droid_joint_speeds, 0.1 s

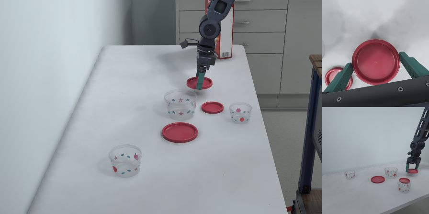R joints 1 35 -1 121 3 14 -4, 772 -90 58, 18 0 -98, 0 -100 0, 102. Camera 801 1687 866, 6 -89 -46, -100 -5 -3

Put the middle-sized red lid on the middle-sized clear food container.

[-0.41, -0.07, -0.13, -0.23, 0.00, 0.31, 0.30, 0.10]
